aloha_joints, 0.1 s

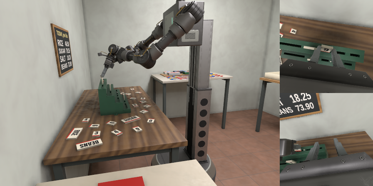R joints 49 40 -85 119 35 -72 -133, 596 -190 300, 88 5 -47, 9 -99 6, 48. L joints 43 -9 -53 72 25 -93 -156, 640 -15 231, 48 13 -87, 1 -99 -14, 35. Torso joints 919. Base. Camera 520 1291 419, -11 -96 -25, -99 13 -4
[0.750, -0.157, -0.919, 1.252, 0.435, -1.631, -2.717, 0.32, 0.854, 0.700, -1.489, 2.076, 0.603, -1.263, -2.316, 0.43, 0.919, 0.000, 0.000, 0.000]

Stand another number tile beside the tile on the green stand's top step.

[0.746, -0.164, -0.914, 1.230, 0.430, -1.611, -2.715, 0.24, 0.852, 0.701, -1.485, 2.075, 0.596, -1.262, -2.313, 0.43, 0.919, 0.000, 0.000, 0.000]
